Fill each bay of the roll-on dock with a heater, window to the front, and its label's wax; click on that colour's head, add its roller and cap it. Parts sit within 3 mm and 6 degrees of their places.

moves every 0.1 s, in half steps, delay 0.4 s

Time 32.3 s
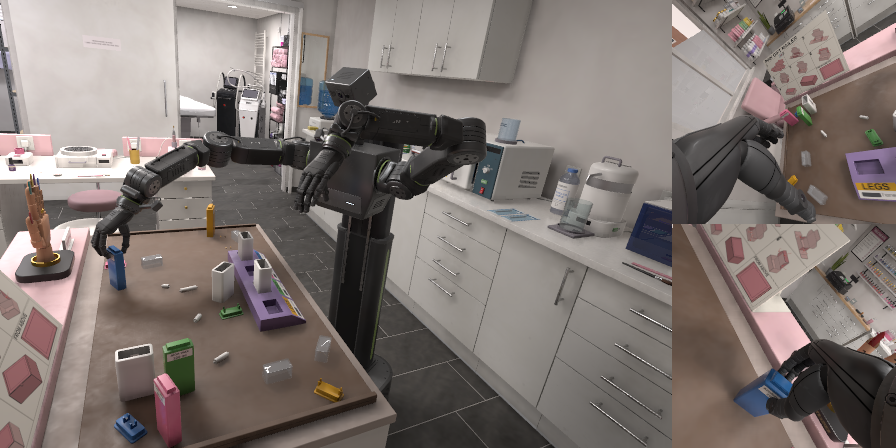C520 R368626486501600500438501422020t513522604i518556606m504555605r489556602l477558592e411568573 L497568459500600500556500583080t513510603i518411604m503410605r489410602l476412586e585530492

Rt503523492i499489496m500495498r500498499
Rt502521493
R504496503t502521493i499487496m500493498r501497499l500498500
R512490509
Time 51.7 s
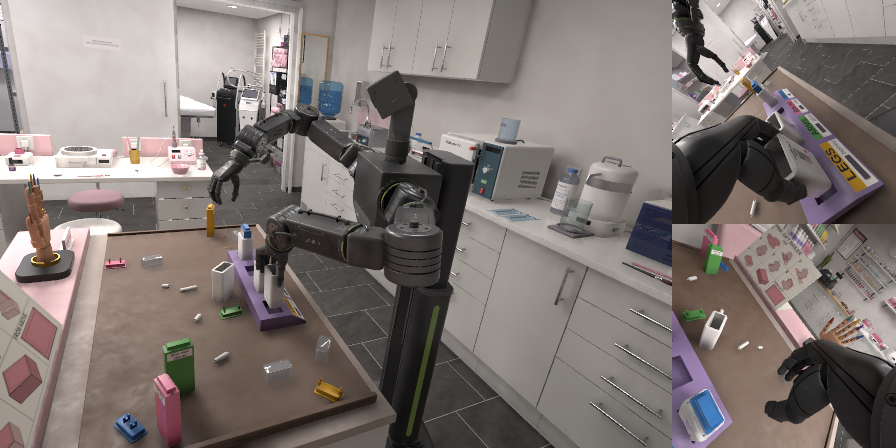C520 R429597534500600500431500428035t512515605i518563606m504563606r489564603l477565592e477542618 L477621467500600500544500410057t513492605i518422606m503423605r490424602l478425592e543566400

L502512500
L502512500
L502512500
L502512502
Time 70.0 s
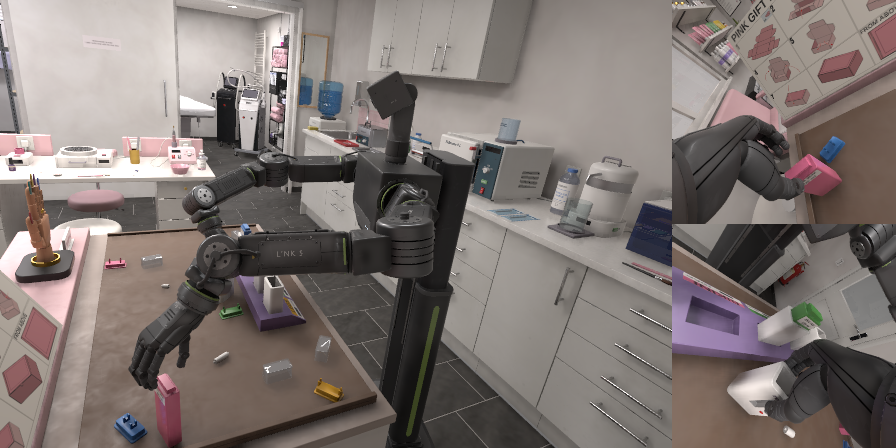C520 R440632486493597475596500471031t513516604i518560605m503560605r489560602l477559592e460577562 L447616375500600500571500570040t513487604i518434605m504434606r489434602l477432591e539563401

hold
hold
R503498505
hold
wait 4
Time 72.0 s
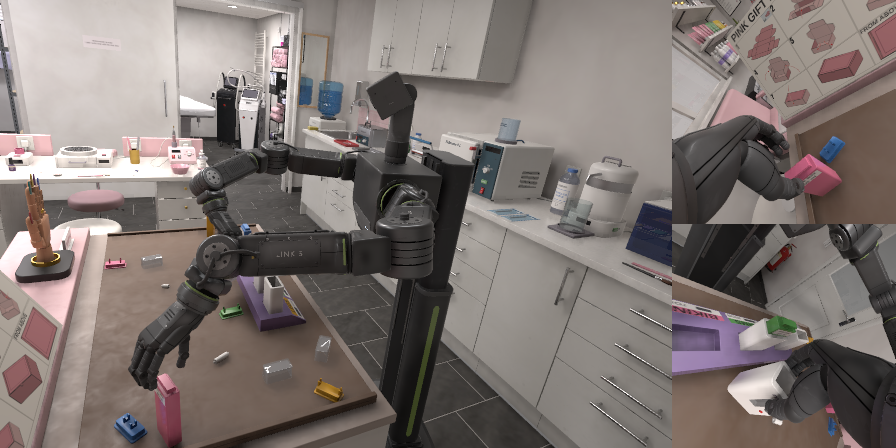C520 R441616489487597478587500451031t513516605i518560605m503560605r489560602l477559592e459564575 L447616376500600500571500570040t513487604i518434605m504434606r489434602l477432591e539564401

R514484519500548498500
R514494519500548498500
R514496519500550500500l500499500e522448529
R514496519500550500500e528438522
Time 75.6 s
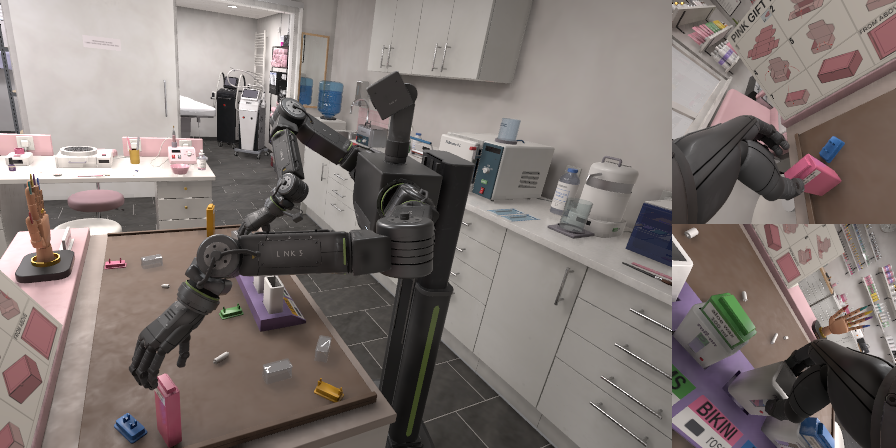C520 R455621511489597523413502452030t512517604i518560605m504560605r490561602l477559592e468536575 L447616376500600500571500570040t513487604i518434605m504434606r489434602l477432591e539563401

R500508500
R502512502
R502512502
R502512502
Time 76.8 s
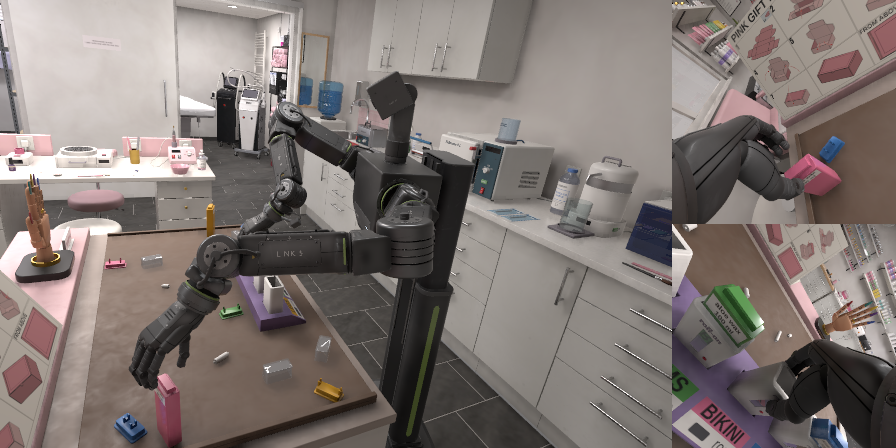C520 R455626511490597523412502453031t512516604i517560605m504560606r490560603l477559592e466540574 L447616376500600500571500570040t513487604i518434605m504434606r489434602l477432591e539563401

hold
hold
hold
Rt500519496m500494499r500498500 L502500502
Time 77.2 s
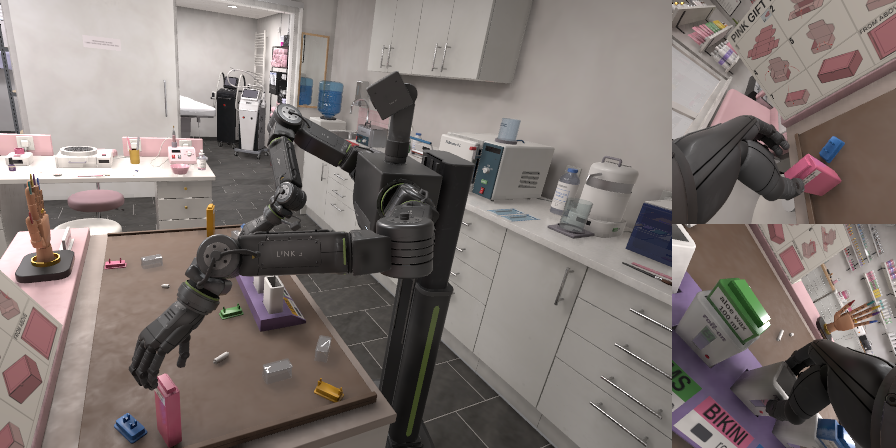C520 R455628511490597523412502453030t512516604i517560605m504560606r489560603l477559592e465541573 L447616376500600500571500570040t513487604i518434605m504434606r489434602l477432591e539563401

R502502502t500509498i500495499m500497499r500499500l500499500 L504508503
R502504502t499500500i500501500m501500500r500501500l500501500 L504520503
Rt500499500m500501500 L504536503
Rt500499500i500502500m500502500r500502500l500502500 L504546503t500496500i500503500m500504500r500503500l500505500
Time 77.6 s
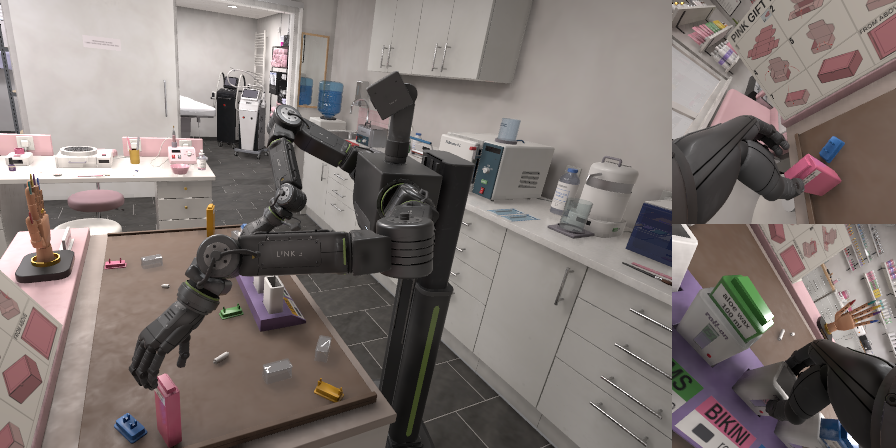C520 R455629511490597523412502453031t512516604i517560605m504560606r489560603l477559592e465542573 L447616376500600500571500570040t513487604i518434605m504434606r489434602l477432591e539563401

Rt500498500i500502500m500502500r500503500l500503500 L502544502t500491500i500508500m500509500r500509500l500510500
R502496502t500497500i500503500m500503500r500504500l500504500 L502534502t500487500i500512500m500513500r500512500l500514500
R502474502t500493500i500508500m500508500r500509500l500511500 Lt500488500i500512500m500512500r500512500l500509500
R501448504t500495500i500507500e515466515 Lt500495499i500503499m500502499r500506500
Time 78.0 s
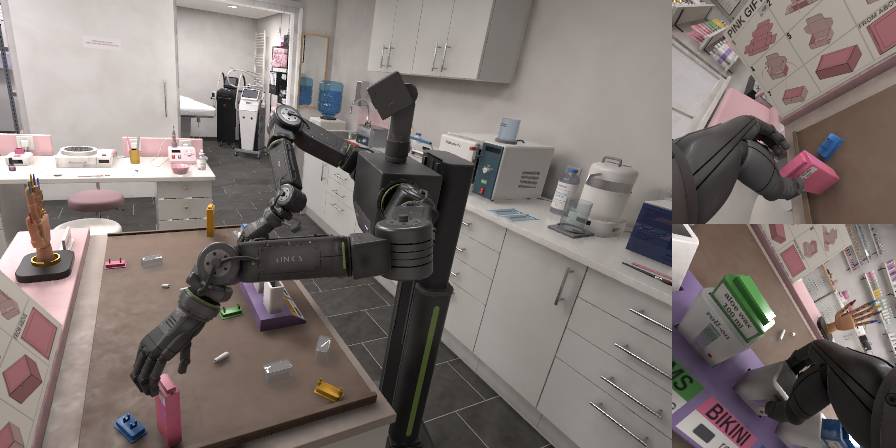C520 R455629511490597523412502453034t512514604i517562606m504561606r489561603l477560592e465542573 L447621376500600500571500570039t513487604i518435605m504434606r489434602l477433591e539565401

R493418513498502500500t500497500r500505499e523448538 L504500503t501488496i500505498m500502498l500502500
R484402527e528444559 Lt502479492i499508497m500504497r501503499
R462408555494506499500e528456592 Lt502479492i499510497r501504499
R444430582492510498500t501504501i500498500m499497500r500497500l500498500e525478614 Lt501480493i499511497m500507498l501502500
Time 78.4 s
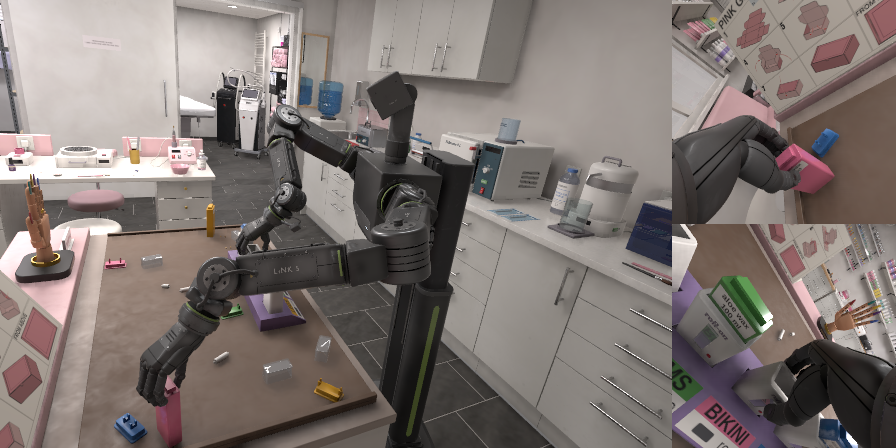C520 R455626511490597523412502453046t512509604i517569606m504568606r489569603l477570592e466540574 L447626376500600500571500570020t513478605i518445606m504445606r489446603l476445591e538566401

R429460604491512496500t501505500i500499500m499499499l500497500e521502623 Li500512496
R423480613491514496500t501511499i500495499m500497499r500497500e521518623 L501498506
R421492614491514496500t500501500i500497500m500498500 L503492517500502500500
R421498614490514498500t500507500i500495500m500496500e520552617 L503484533
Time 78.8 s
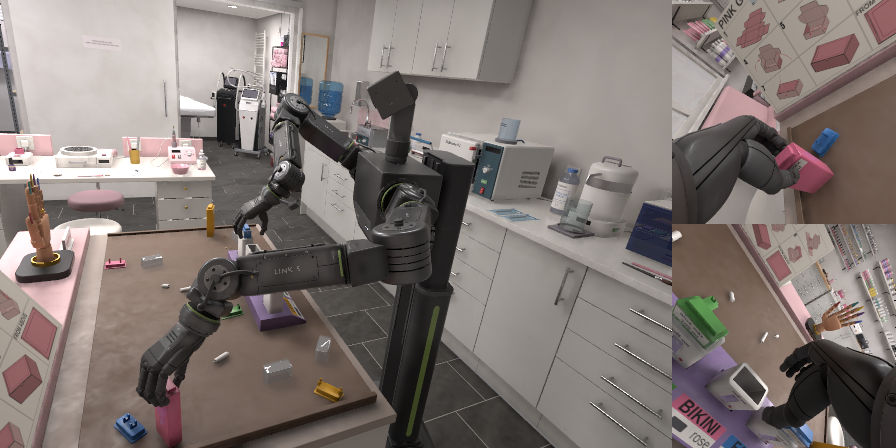C520 R451613516491597521411502455049t512508604i517570606m504570606r489570602l477571592e469533582 L447626376500600500571500570018t513475604i517444605m504445605r489446603l476447591e538566401

R420500616490514498500t500496500i501500500m500499500e522562611 L505470564500506500500
R422500616490514498500t500497500e525574605 L506456595500508500500
R422500618490514498500 L508446618500510500500
R422500618492514498500i500501500 L508444626500510500500
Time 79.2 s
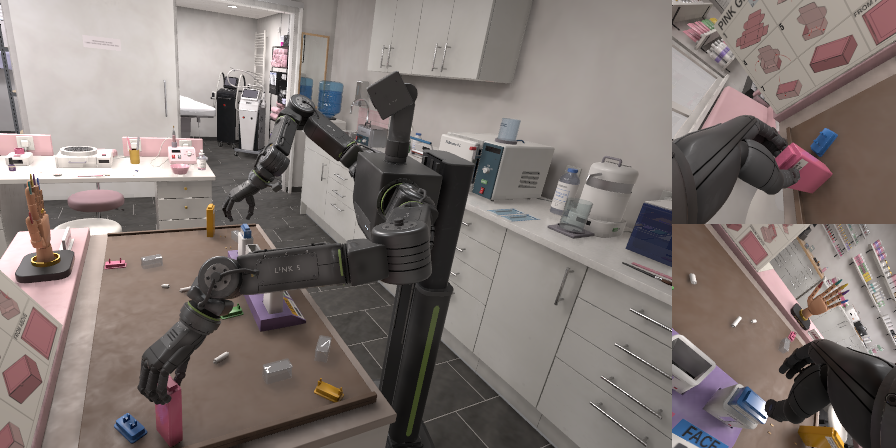C520 R436609536495599515407501462038t513515604i517566605m503566605r489567602l477568592e474536608 L447626378500600500572500570017t513475604i518445605m504445605r490446603l477448591e539566401

R422502616492514500500 L510444629502510500500
R421504614490514500500e526550552 L509446631502510498500e484472507
R421516614490516500500 L509446631502510498500e478466510
R423528614490516500500 L507444630500510498500t500480493i499511497m500505498r500504498
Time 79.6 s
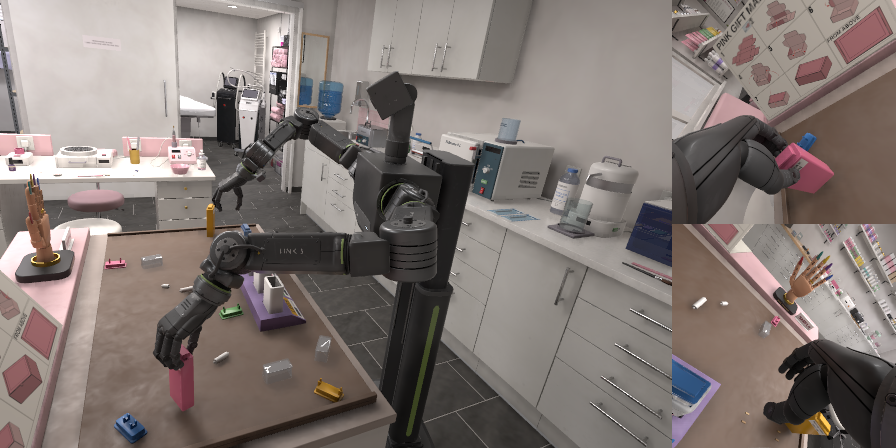C520 R423609555498600510405501470040t513513604i518566605m504566605r489567602l477568592e479548625 L448618395500600499575501566017t514475604i518445605m504445605r490446603l477448591e541564400

R428536609492514500500 L507446630500510500500
R435534597492512500500 L509446631500510500500e459450522
R453522570 L509446631502510500500e452432533
R473512541 L510446629500510498500e450416543
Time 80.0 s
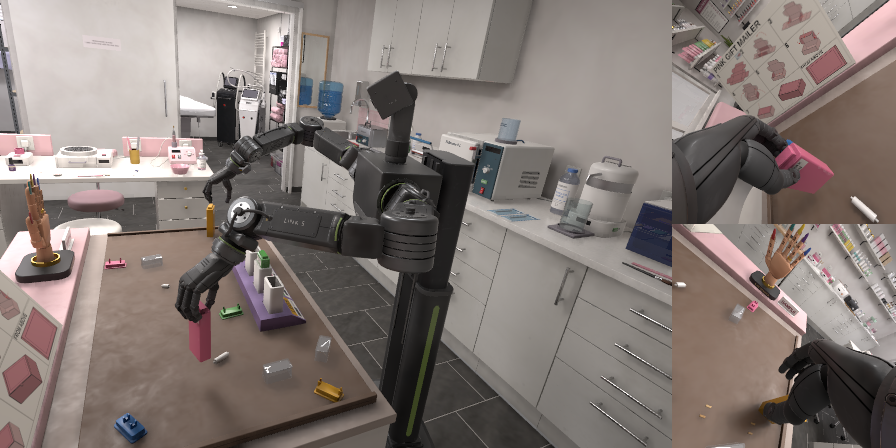C520 R409611574500600504402501478041t513513604i518566605m504566605r489567602l477568592e483555633 L449609416500600500579500562017t514475604i518445605m503445605r490447603l477448591e539560401

R490504518500502502500 L510446629500510498500e450404555
L510446629500510498500e451396565
L510446629502510500500e457392577
L510446629502510500500t499480493r500503499e460398584
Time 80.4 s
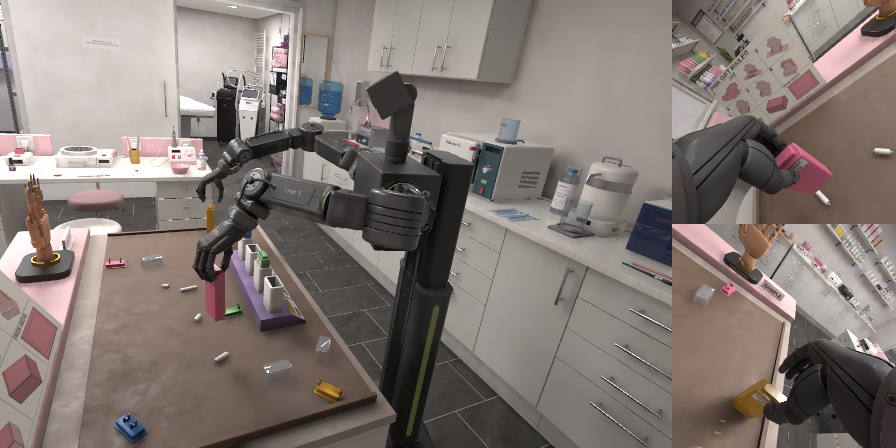C520 R400616587500600500401500483041t513513604i518566605m504566605r489567602l477568592e484559635 L450601438500600500582500557017t514475604i517445605m503445605r489447602l477448591e532550406

R502498498 L510446629500510500500e465404591
L510448627500510500500e468414595
L510456627500510500500e466432593
L510468627502510500500e464446593
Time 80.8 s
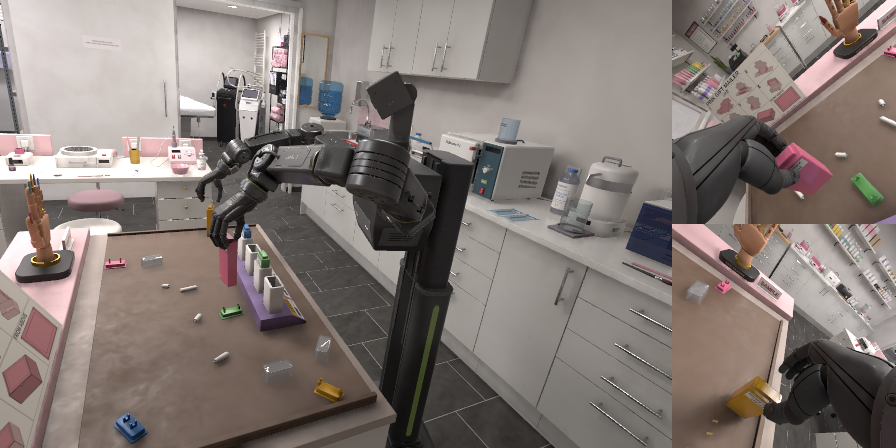C520 R400616588500600500401500483041t513513604i518566605m504566605r489567602l477568592e484560635 L451592459500600500585500552017t513475604i517445605m503445605r489447602l477448591e524533418

L510490629502512498500e464450603
L510510627502512500500e459460606
L508532626502510500500t498480493r501503499e451478608
L509550622502510500500e440500600
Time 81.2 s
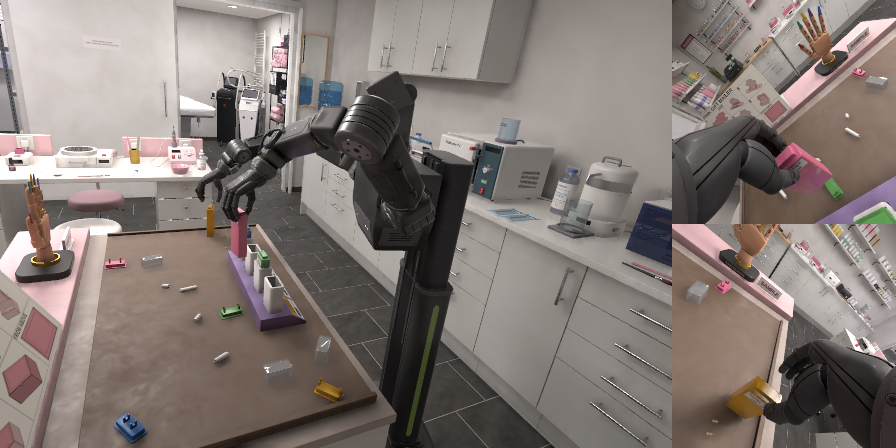C520 R400616588500600500401500483041t513513604i518566605m504566605r489567602l477568592e484559635 L452585478500600499588501548017t513475604i517445605m503445605r489447602l477448591e520522429

L508558606502508500500e436518582
L507554581502508500500
L506540548
L506524522
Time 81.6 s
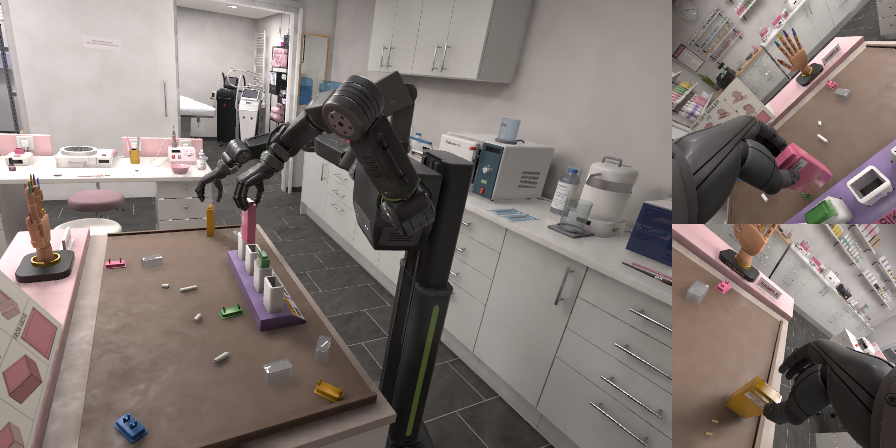C520 R400616588500600500401500483041t513513604i518566605m504566605r489567602l477568592e484559635 L454589502500600499591500542018t512475604i517445605m503445605r489446602l477448591e511515451

hold
hold
L502500498
hold
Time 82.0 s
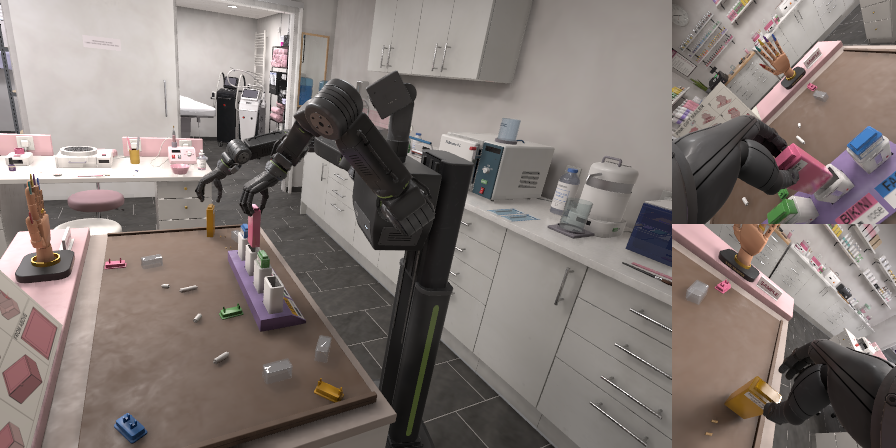C520 R400616588500600500401500483041t513513604i518566605m504566605r489567602l477568592e484559634 L454597513500600500592500539018t512475604i517445605m503445605r489446602l477448591e504518459

hold
hold
hold
R503496495 L503498495
R504496493 L504498493
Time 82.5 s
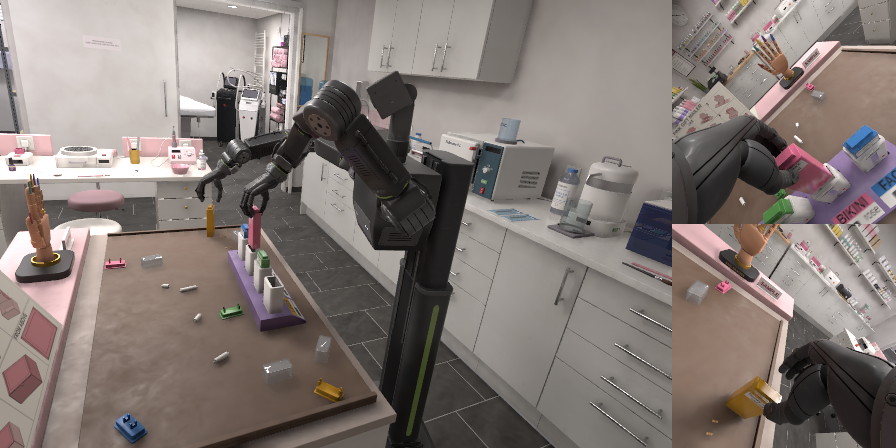C520 R400616588500600500401500483041t513513604i518566605m504566605r489567602l477568592e484559635 L454597513500600500592500539018t512475604i517445605m503445605r489446602l477448591e504518460

hold
hold
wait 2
L502500498
L502504498502502500500
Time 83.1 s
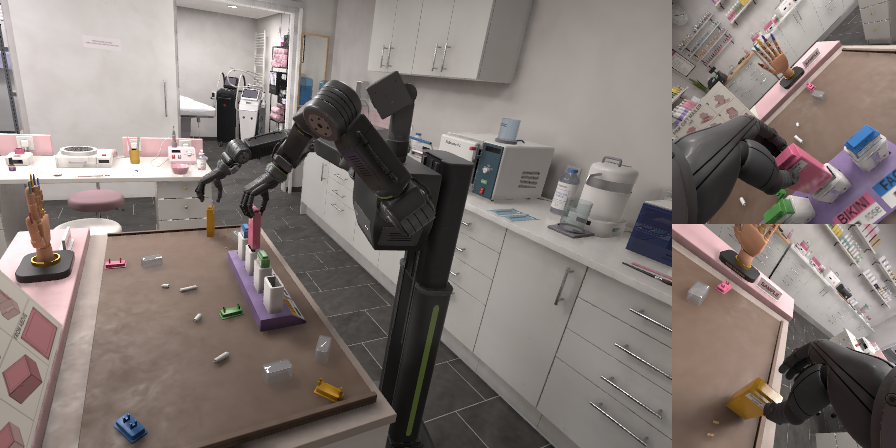C520 R400616587500600500401500483041t513513604i518566605m504566605r489567602l477568592e484559634 L454597512500600500592500539018t512475604i517445605m503445605r489446602l477448591e504518459

L502506498504502501500
L504510499
L504510499
L502512498
L502512498
L502512498
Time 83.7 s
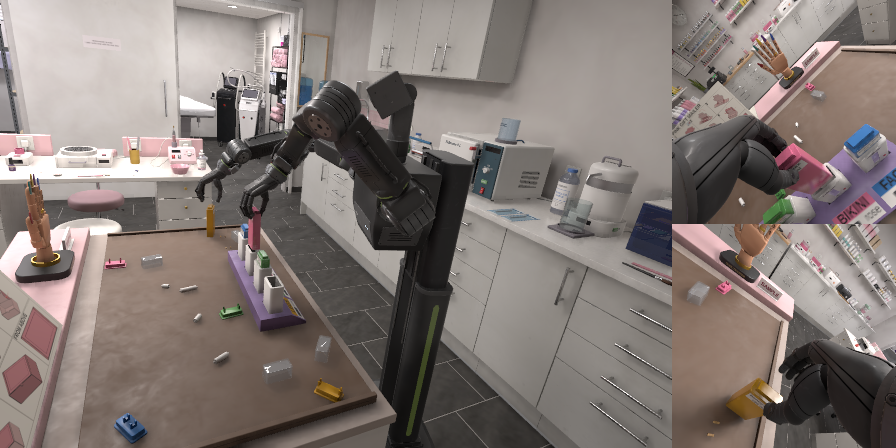C520 R400616587500600500401500483041t513513604i518566605m504566605r489567602l477568592e484559634 L454598512500600501592500538018t512475604i517445605m503445605r489446602l477448591e503519458

L502512498
L502512498
L502510498
hold
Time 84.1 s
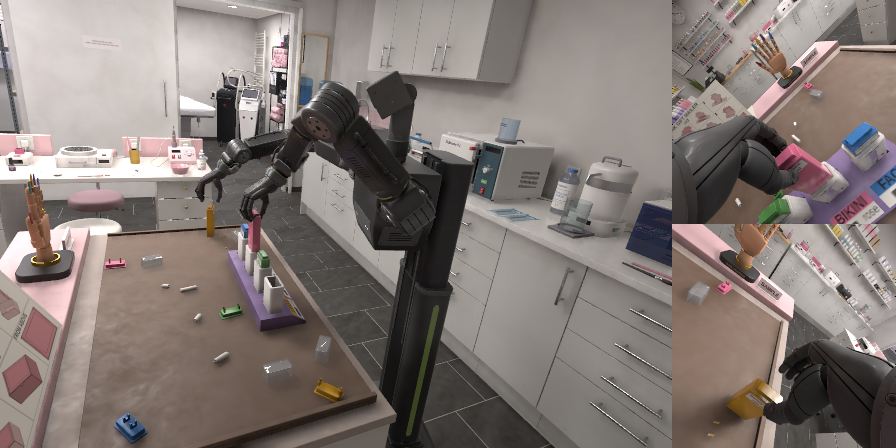C520 R400616587500600500401500483041t513513604i518566605m504566605r489567602l477568592e484559634 L454600512500600502592500538018t512475604i517445605m503445605r489446602l477448591e502520459

hold
hold
hold
R504508499 L505510497
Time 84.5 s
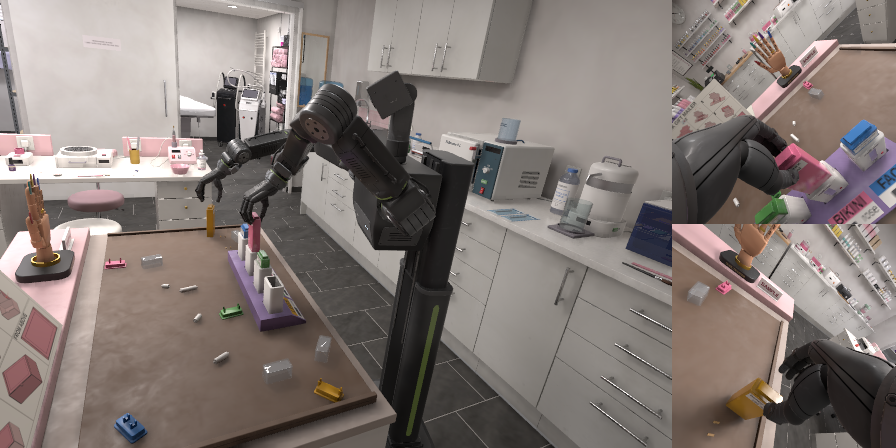C520 R400616587500600500401500483041t513513604i518566605m504566605r489567602l477568592e484559634 L454602512500600502592500538018t512475604i517445605m503445605r489446602l477448591e502520459

R504522499498500500500 L503520496
R504538499 L502538498
R502548498t500503500i500497500m500498500r500497500l500498500 L502550498
R502544498t500508500i500492500m500492500r500492500l500492500 L502556498
R502536498t500512500i500488500m500488500r500488500l500489500 L502558498
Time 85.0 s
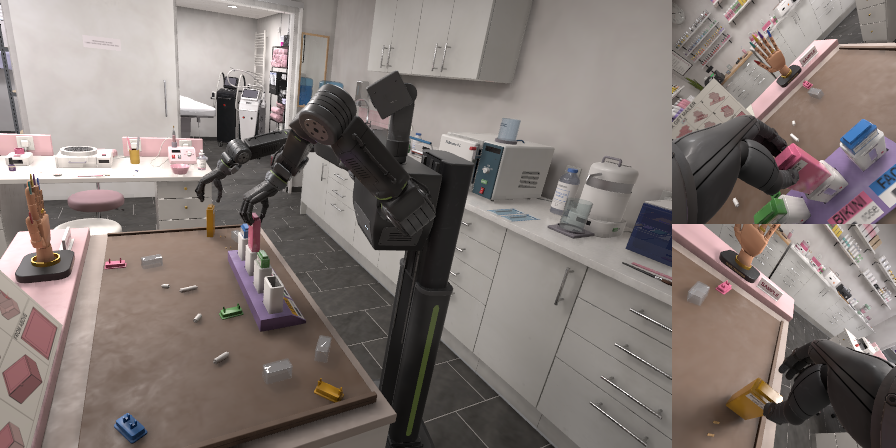C520 R400617587500600500401500483041t513513604i518566605m504566605r489567602l477568592e484560634 L455603512500600502592500538018t512475604i517445605m503445605r489446602l477448591e501521459

Rt500511500i500488500m500488500r500488500l500489500 L502558498
Rt500503500i500497500m500498500r500494500l500494500 L504554499e465546499
Rt500506498i499498499m500500499r500496500l500495500 L504542499t500480493i501511497m501504499e469546491
Rt501515495i499494498m500498499r500499500 L502530498t500485495i501508498m500503499r500503499e476542487
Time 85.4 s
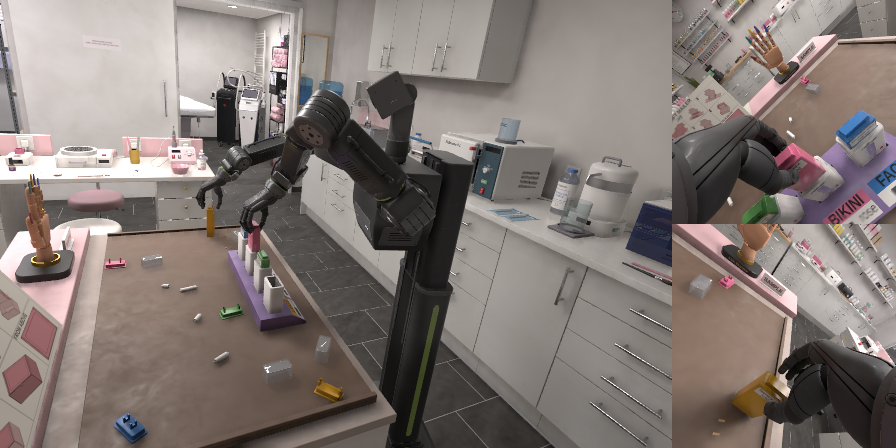C520 R400624587500600499401500483036t513515604i518563605m504564605r489564602l477566592e483562634 L454610512500600502592500538018t512475604i517445605m503445605r489446602l477448591e498524461

R503500496t502522492i499490497m500495498r500497499 L500518498t500495499i500503500m500501500r500501500
Rt502519494 L502510498t500501500i499500500m499500500r500499500
Rt501519493i500487496m500494498r501496499l500499500 Lt500501500i499499500m500499500l500498500
Lt500502500i499498500m500498500r500498500l500497500
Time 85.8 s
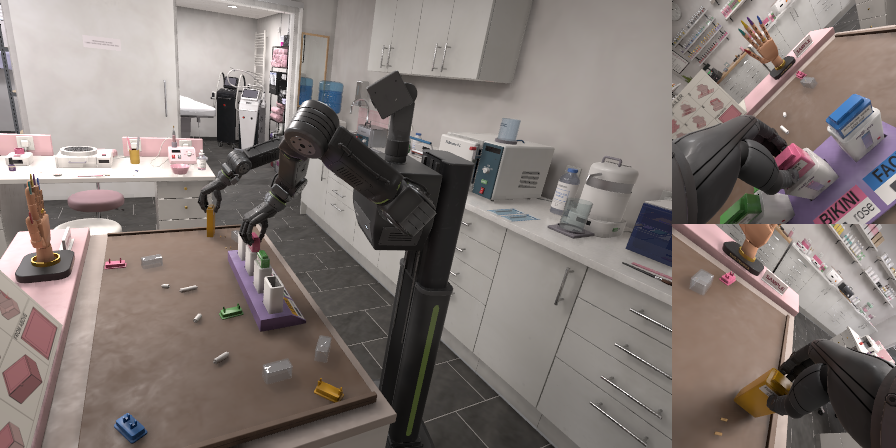C520 R400626587500600499401500483020t513523604i518555605m503556605r489555602l477555592e483563634 L455619512500600502592500538018t512475604i518445605m504445605r489446602l477448591e492532461

Lt500502500i500497500m500497500r500497500l500496500
Lt500506500i500494500m500494500r500493500l500492500
Lt500506500m500494500r500493500l500490500
hold
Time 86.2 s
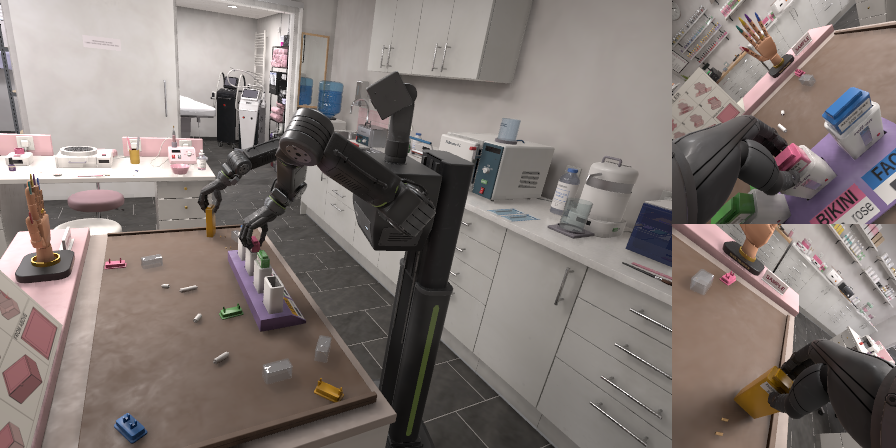C520 R400626587500600499401500483018t514525604i517556605m503555605r489554602l477553592e483563634 L455621512500600502592500538021t512477604i517444606m503444605r489445602l477448591e492533460

Ll500495500
hold
hold
R506492493
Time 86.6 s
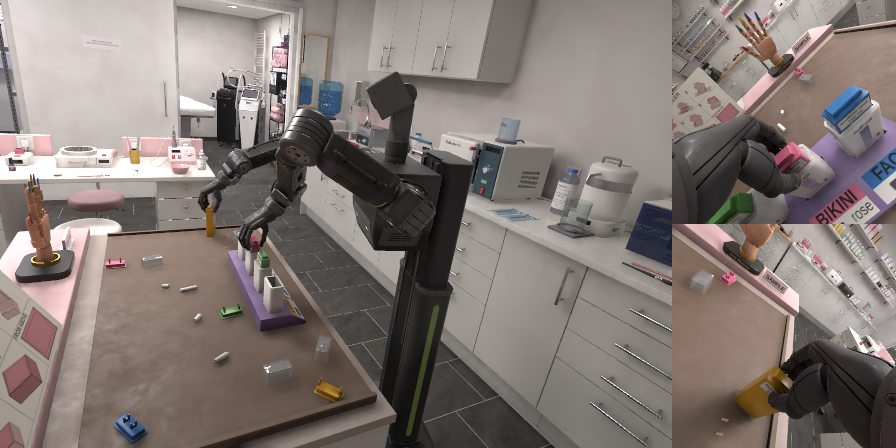C520 R400626587500600499401500483017t514525604i518555605m503555605r490554602l477552592e483563634 L455621512500600502592500538032t512483604i517438606m503438605r489438602l477438592e492533460

R512480484
R524460466500498500500e501476496 L502486498
R539436443500494500500e501468494 L502462498
R551416423500492500500t499519493i500488496 L502436490
R557408412502492500500 L501416478500498500500
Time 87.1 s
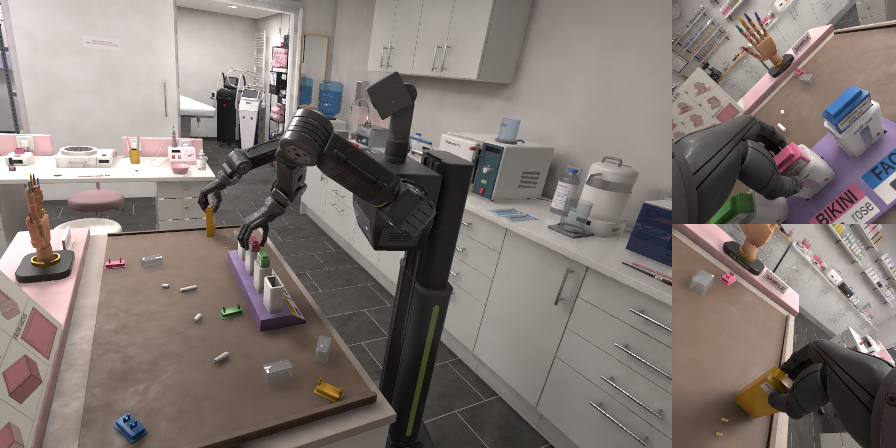C520 R400626587500600499401500483017t514525604i518555605m503555605r490554602l477552592e483563634 L455621512500600502592500538034t512484604i517437606m503437605r489436602l477435592e492533460

R560406408500492500500 L496418452500494500500
R561406407 L489442418500490500500
R561406407500494498500 L483470388500486500500t501505500i501495500m500495500r500495500l500495500e544492419
R561406407500492498500 L480490371500484500500t501506500i501494500m500494500r500494500
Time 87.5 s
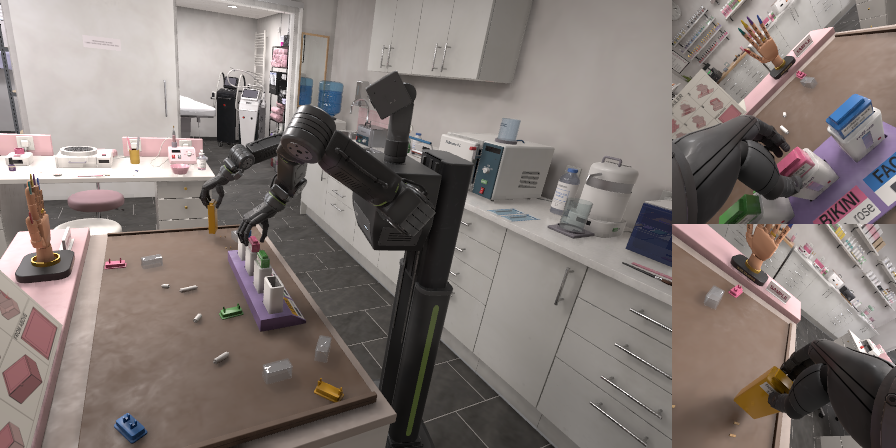C520 R406616578500600499402500481017t513525604i518555605m503555605r490554602l477552592e484557633 L454615512500600502592500538034t512484604i517437606m503437605r489436602l477435592e495529457

R561408407500492500500e488442459 L478496364498482500500
R560410408500492500500e489440455 L479498365498482500500t500503500l500497500
R560420408500492500500e488442448 L479504365498482500500
R560440408500492500500e485452446 L480514363498484500500l500499500
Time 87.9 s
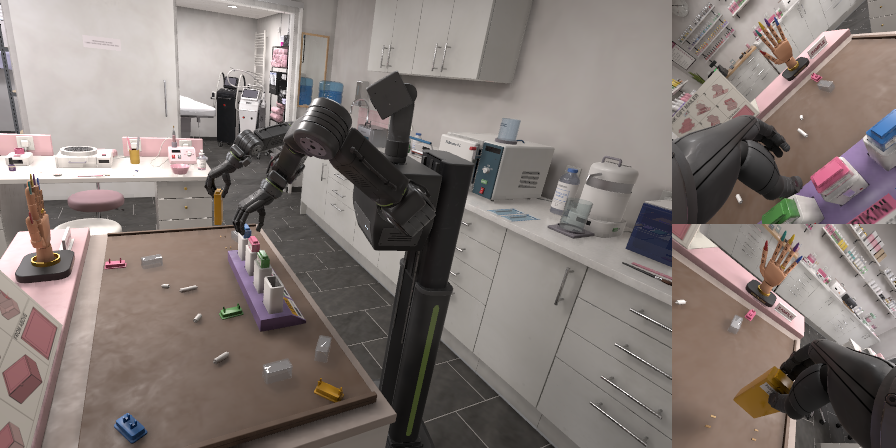C520 R415602564500600499403500478017t513525604i518555605m503555605r490554602l477552592e483552631 L453606501500600502590499543036t512485604i517436606m503436605r489436602l477434592e501527448

R560462408500492500500e481460443 L478528362498484500500
R560482408500492498500e480466441 L478538364498484502500e530558427
R560492410500492500500e478468438 L478544364498482502500e528576424
R560498410e479470434 L479548365498482502500e527584428
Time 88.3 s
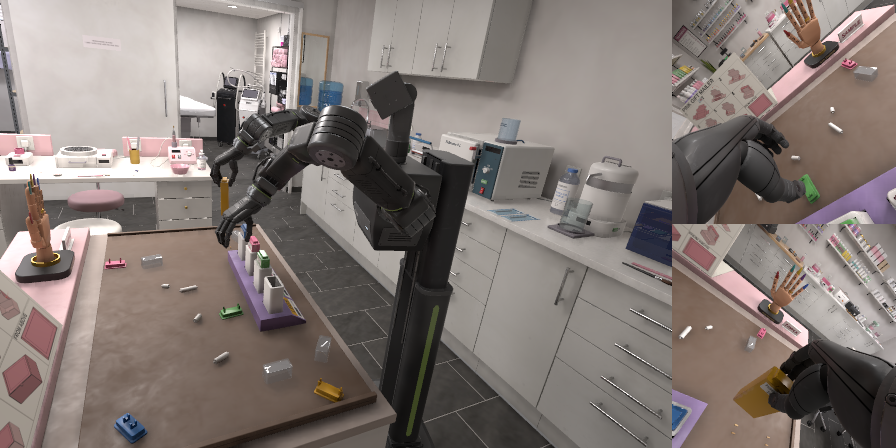C520 R425586547500600500404500473017t513525604i518555605m503555605r490554602l477552592e480540622 L448606476500600502585499553046t513490604i518431606m503431605r489431602l477428592e511530430

R562498409498494500500e480472430 L479548365498482500500e530582437
R562498411498492500500e483474427 L479550365498482500500e528580447
R562498411498492500500e486476423 L479548365498482500500e526580454
R559500412500492500500e488476420 L478548364498482502500e522576464
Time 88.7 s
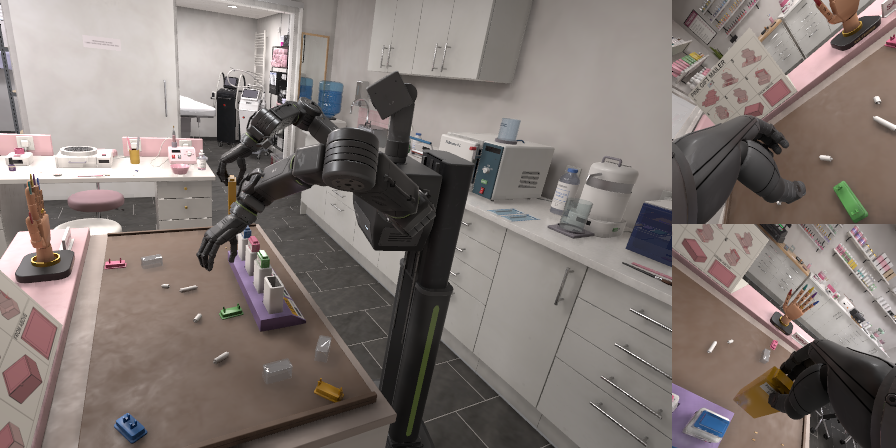C520 R434583534500600500405500469017t513525604i518555605m503555605r490554602l477552592e478536614 L444611456500600501581499559046t513490604i518431606m503431605r489431602l477429592e515537421

R559500412500492500500t500518494r500495498e492478414 L478548364498482502500e516568473
R560498410500492500500e503466411 L478548364498482502500e510562482
R559498412498492500500e513462409 L479548367498482502500e502556488
R559498412498492500500e515466409 L479548367498482502500
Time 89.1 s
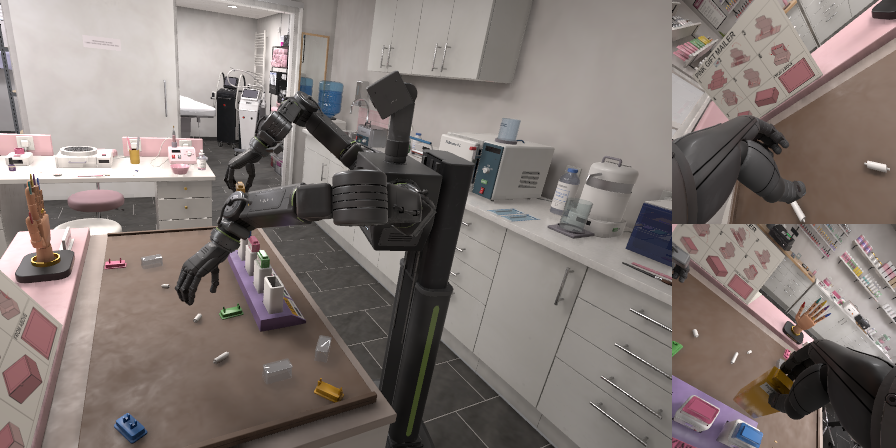C520 R445583517500600500406500465017t513525604i518555605m503555605r490554602l477552592e475530599 L440620430501600501573499568046t513490604i518431606m503431605r489431602l477429592e521554409

R559498412498492500500e513480411 L479546367498482502500
R559498412e511490410 L477546368498484502500
R559502414500494500500e511496408 L475540376498484502500
R559508414500492500500e511500408 L477534387498486502500
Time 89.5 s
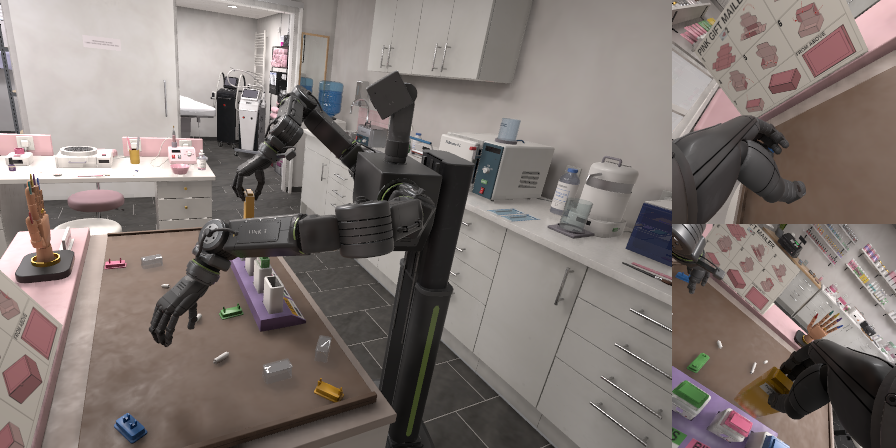C520 R453583503500600500408500461018t513524604i518555605m503554605r489553602l477552592e475525588 L436627410501600501567499574046t513490604i518431606m503431605r489431602l477429592e523561407

R561522415500492500500e510510406 L483522415498488502500
R561538413498492500500e494538405 L490512449
R558552418498492500500e479566408 L494502480
R550558429e480568418
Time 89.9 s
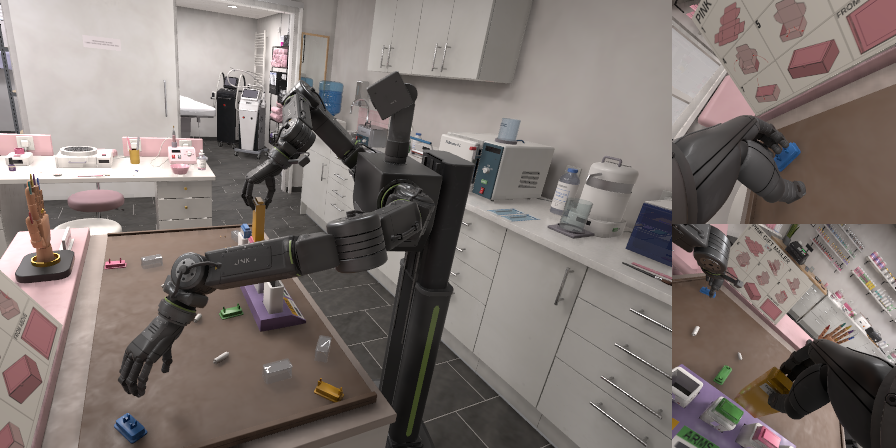C520 R464584486500600500410500457018t513524604i518555605m503554605r489553602l477552592e478522569 L432637385501600501558499581046t513490604i518431606m503431605r489431602l477429592e517569409

R537552449498496500500
R522538472
R513522488
R506510499
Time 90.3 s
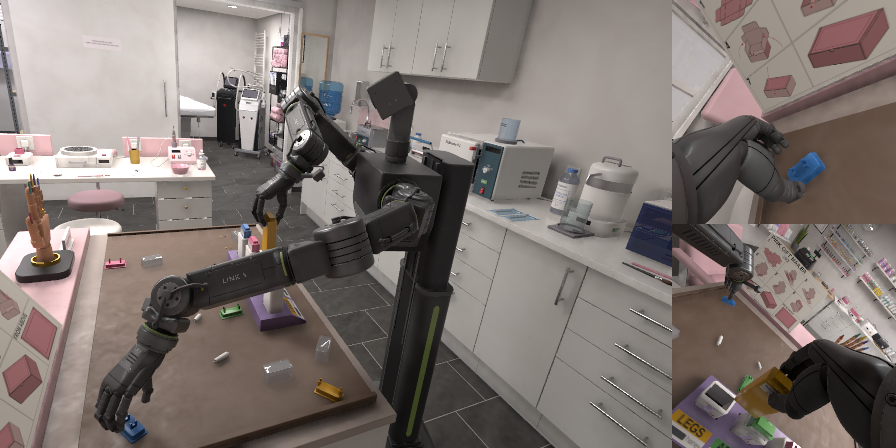C520 R473590471500600501412500453018t513524604i518555605m503554605r489553602l477552592e477530553 L431639376501600500555500584046t513490604i518431606m503431605r489431602l477429592e514571410

hold
hold
hold
hold
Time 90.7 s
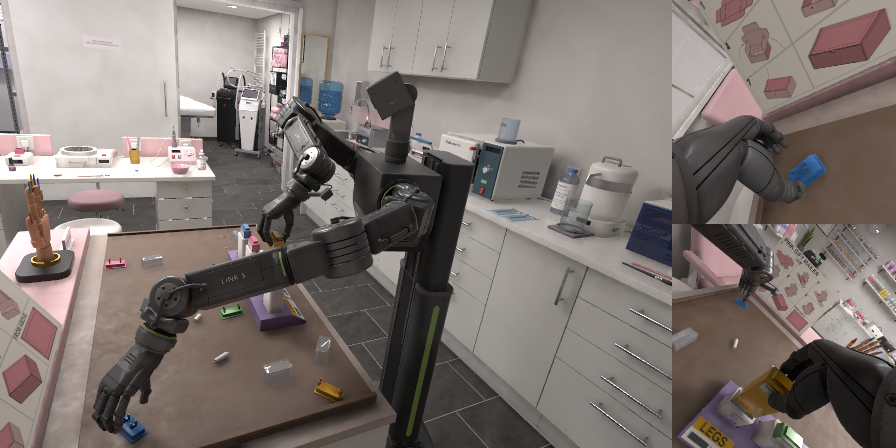C520 R477597466500600500412500452018t513524604i518555605m503554605r489553602l477552592e477533548 L430639376500600500555500584046t513490604i518431606m503431605r489431602l477429592e514571410

hold
R501498504
R500498508 L503496507
L502496509
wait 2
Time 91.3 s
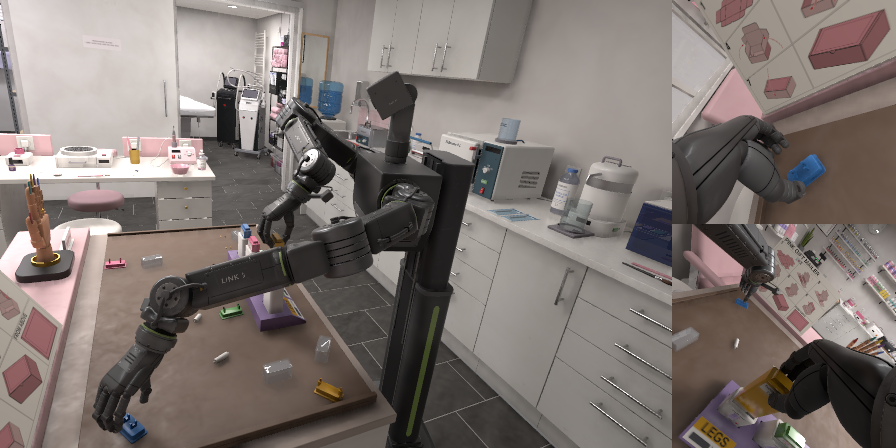C520 R477597466500600500412500452018t513524604i518555605m503554605r489553602l477552592e476533548 L430639376500600500555500584046t513490604i518431606m503431605r489431602l477429592e514571410

hold
hold
R502500502
R500502500500498500500e490516498
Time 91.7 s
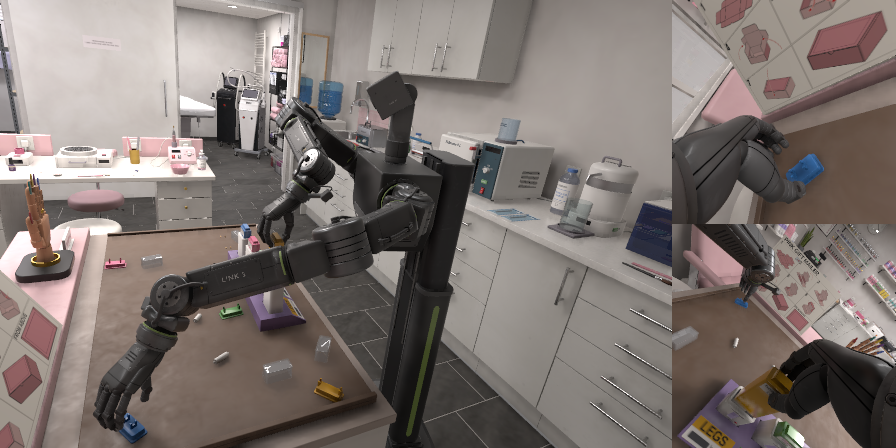C520 R477597466500600500412500452018t513524604i518555605m503554605r489553602l477552592e476533549 L430639376500600500555500584046t513490604i518431606m503431605r489431602l477429592e514571410

R500506500t499519494i499490497r500497499e486524497
R502510502e482530496 L502498502
R502512502
R504512503
R502510502
R504510503
R502512502
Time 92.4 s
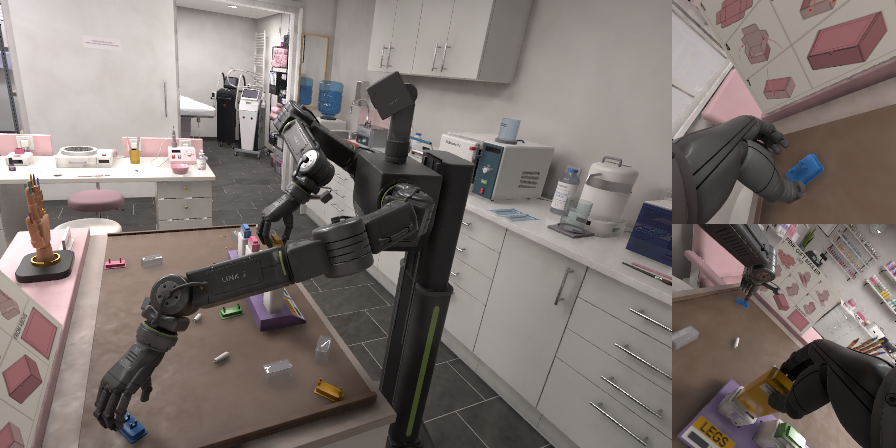C520 R477599466500600500413500451018t513524604i517555605m503554605r489553602l477552592e474537549 L430639376500600500555500584046t513490604i518431606m503431605r489431602l477429592e514571410

R502512502
R502510502
hold
hold
